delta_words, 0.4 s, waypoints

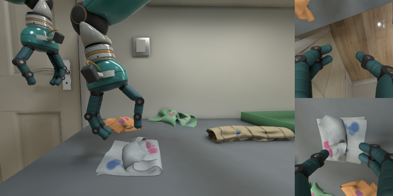R -60 89 271, 26 97 0, -97 26 -1, 57, tips 0 -38 146, 12 36 147, -12 36 147. L -316 -23 375, 0 100 1, -34 1 -94, 45, tips 0 32 145, 12 -30 147, -12 -30 146. Base. Head 0 5. Camera 162, 0 9 100, 100 0 0

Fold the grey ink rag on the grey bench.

R right 16 up 16 near 2 tipleft 11 open 4t500498500i500502500m500502500 L right 0 open 1t500500500i500500500m500500500 B500500500 E500500
